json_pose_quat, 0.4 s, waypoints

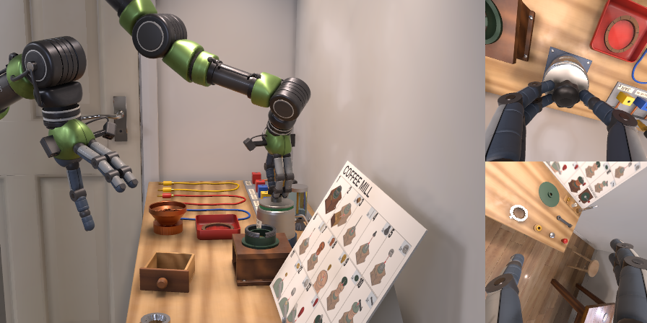R 448 -369 254, 59 -25 -77, 64 -45 63, 126, tips 0 -75 146, 12 74 147, -12 74 147. L 636 190 139, 0 0 -100, -50 87 0, 36, tips 0 28 146, 12 -26 147, -12 -25 147. Base. Camera 863 -1294 551, -20 95 -22, 98 21 1
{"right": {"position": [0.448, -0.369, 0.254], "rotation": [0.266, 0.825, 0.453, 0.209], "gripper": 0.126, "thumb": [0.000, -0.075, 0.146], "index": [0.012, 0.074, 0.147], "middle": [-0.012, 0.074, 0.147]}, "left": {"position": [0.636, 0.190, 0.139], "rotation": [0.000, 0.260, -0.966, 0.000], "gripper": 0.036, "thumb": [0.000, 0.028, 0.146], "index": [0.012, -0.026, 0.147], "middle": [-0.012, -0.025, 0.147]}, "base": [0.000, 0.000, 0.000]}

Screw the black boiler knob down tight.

{"left": {"position": [0.635, 0.191, 0.139], "rotation": [0.001, 0.226, -0.974, -0.001], "gripper": 0.017, "thumb": [0.000, -0.007, 0.130], "index": [0.012, 0.001, 0.137], "middle": [-0.012, 0.000, 0.137]}}
